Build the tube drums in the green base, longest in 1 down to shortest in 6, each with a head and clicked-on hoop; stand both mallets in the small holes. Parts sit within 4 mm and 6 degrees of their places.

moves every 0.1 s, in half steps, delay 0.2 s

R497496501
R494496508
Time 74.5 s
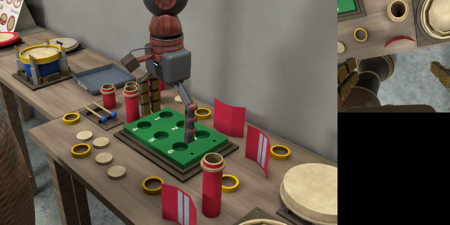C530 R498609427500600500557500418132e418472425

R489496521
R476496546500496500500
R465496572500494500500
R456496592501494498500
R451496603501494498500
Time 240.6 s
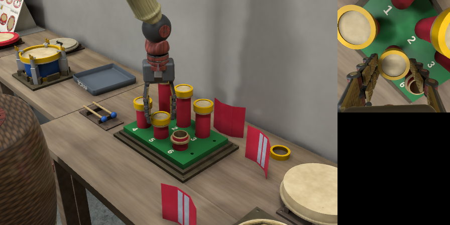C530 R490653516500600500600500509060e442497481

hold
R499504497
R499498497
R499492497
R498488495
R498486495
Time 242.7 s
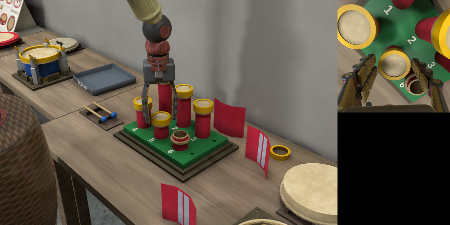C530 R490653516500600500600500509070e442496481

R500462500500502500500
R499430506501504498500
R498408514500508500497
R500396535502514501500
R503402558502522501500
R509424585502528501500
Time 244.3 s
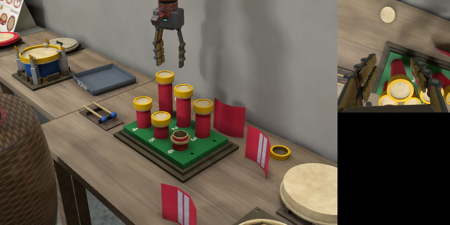C530 R498629569502600502589499454067e439501500

R527586568503518497500
R520598554503514497500
R516604539505510498500
R510604522503506499500
R507592509503504499500
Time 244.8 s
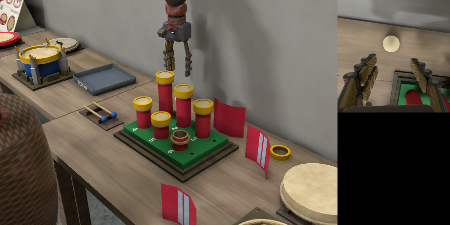C530 R506651591503600503578500438067e446531517

R504568502
R501542498
R502516496
R500502496
hold
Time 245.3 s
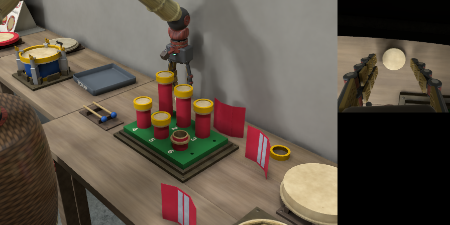C530 R507669594503600503577500436067e448544520

hold
hold
hold
R499502497
R497508497
R497520497
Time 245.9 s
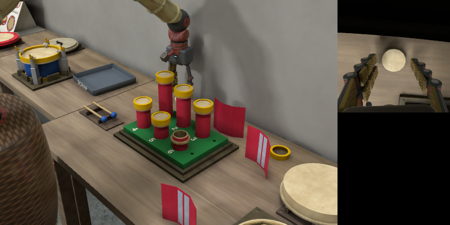C530 R507670593503600504577500436067e449544520

R499524497
R500522496
R500512496503500499485
R500504496
hold
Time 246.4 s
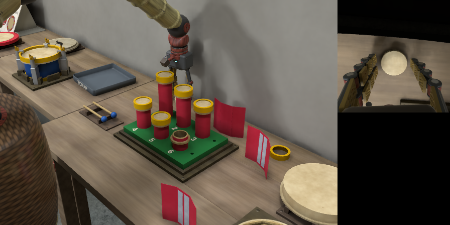C530 R507675593503600504577500436067e449549520

R499496497500500500500
hold
hold
hold
hold
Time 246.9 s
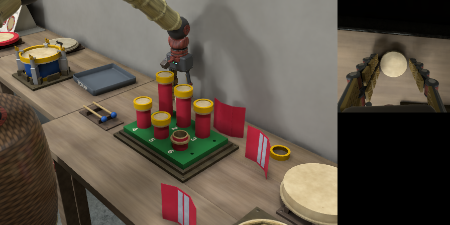C530 R507676593503600504577500436053e449549520

hold
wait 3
R498494495
hold
hold
hold
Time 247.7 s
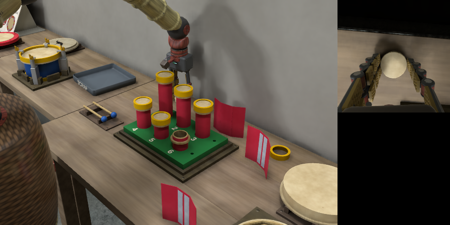C530 R507676593503600504577500436052e449549520

R500482496
R500462496
R502428490500498500500
R503404477500496500500
R509386465500494500500
R513386451500492500500
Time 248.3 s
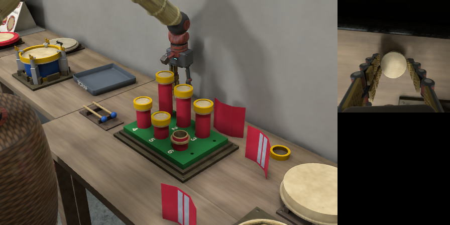C530 R507667592503600504577500437052e448538518

R517396435499488502500
R519406421497484501500
R521420407497482501500
R520428399498480499500
R515442391499478502500
